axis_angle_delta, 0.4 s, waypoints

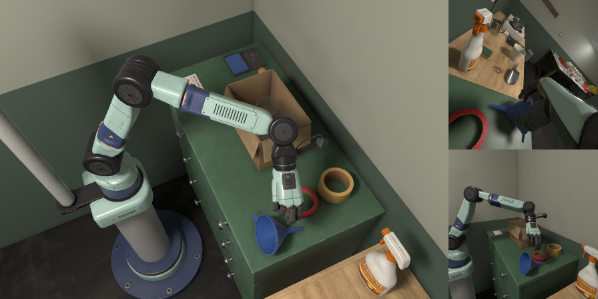R 445 -444 1026, -9 -8 -99, -26 -96 10, 32, tips 15 24 124, 24 70 125, 6 71 125, -10 40 66, -21 39 60. Camera 151 -807 2014, 18 52 -83, 91 -40 -6

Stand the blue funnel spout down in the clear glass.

position: -2.8 1.9 1.7; rotation: -0.20 -0.82 -0.54 19.2; gripper: 2.4; thumb: 0.0 0.6 0.0; index: -0.1 -0.2 0.0; middle: 0.0 -0.2 0.0; ring: -0.1 0.0 0.0; little: 0.0 0.0 -0.1
